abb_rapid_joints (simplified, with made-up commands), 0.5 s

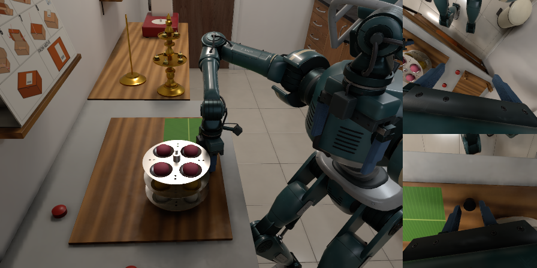R joints 104 59 -118 127 -93 73 -106, 353 -233 49, -1 0 -100, 13 99 0, 42. L joints 154 42 -110 108 141 -101 63, 308 170 391, 0 0 -100, 0 100 0, 110. Torso joints 318. Base. Camera 740 453 729, -37 -72 -58, -90 44 3
T_ROB_R: MoveAbsJ [104.3,59.3,-118.4,126.8,-93.5,73.1,-106.1], v10, fine, tool0;
T_ROB_R: g_MoveTo 42.0;
T_ROB_L: MoveAbsJ [153.7,42.2,-109.7,108.2,140.9,-100.9,62.6], v10, fine, tool0;
T_ROB_L: g_MoveTo 110.0;
Set_torso [317.8];
Set_base [0.0,0.0,0.0];

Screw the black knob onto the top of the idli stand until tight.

T_ROB_R: MoveAbsJ [101.7,58.6,-119.3,125.9,-96.1,71.1,-105.6], v40, fine, tool0;
Set_base [-0.1,0.0,0.0];
